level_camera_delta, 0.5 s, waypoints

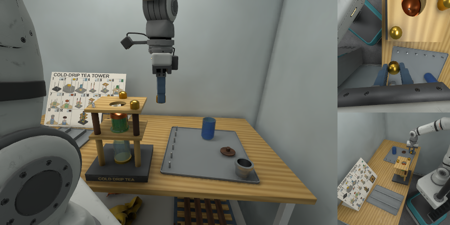R -20 138 475, 1 100 0, -9 0 100, 27. Base. Camera 414, 1 37 93, 100 -2 0

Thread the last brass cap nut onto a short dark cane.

R418470503499428500473 B500500500
